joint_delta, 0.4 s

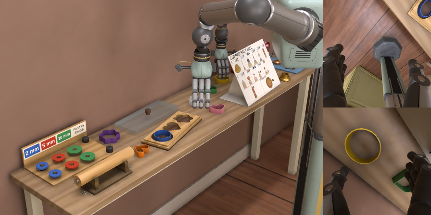R joints 75 86 -122 66 -45 17 -29, 286 -729 897, 0 1 -100, -28 96 1, 118, tips 0 -69 145, 23 67 147, 0 67 146, -23 67 146. L joints 125 46 -123 127 -71 15 -103, 430 223 1163, 0 0 -100, 0 -100 0, 126, tips 0 76 145, 23 -74 147, 0 -74 147, -23 -74 147. Torso joints 903. Base. Camera 496 1830 1879, 5 -90 -43, -100 -5 0

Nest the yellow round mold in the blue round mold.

R429463480397577591513501t500499500i500500500m500499500r500500500 L500501500500500500499500 B500500500
